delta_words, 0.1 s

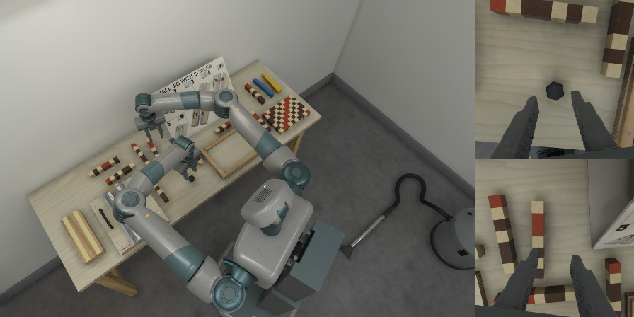R -363 1345 837, 0 100 0, 91 0 41, 44. L -191 1393 665, 0 100 0, 60 0 80, 46. Base. Camera 1472, 2 88 47, 100 -2 0

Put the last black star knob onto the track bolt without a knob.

R up 1 L left 1 down 33 away 1 ccw 1 B500500500
